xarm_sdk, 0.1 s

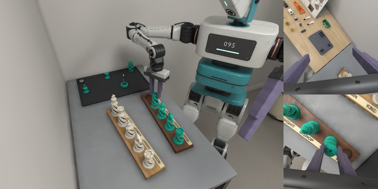R 338 -274 911, 0 0 -100, -8 -100 0, 35. L 701 186 1220, 55 -14 -82, 38 -83 40, 128. Camera 1008 80 1506, -65 -44 -62, -55 84 -1
right.set_servo_cartesian([338.0, -274.4, 911.4, 179.8, 0.2, -4.4])
right.set_gripper_position(235)
left.set_servo_cartesian([701.2, 186.2, 1220.2, 154.0, -24.0, 35.5])
left.set_gripper_position(850)

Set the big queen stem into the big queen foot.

right.set_servo_cartesian([337.9, -274.4, 892.4, 179.8, 0.0, -4.4])
right.set_gripper_position(0)
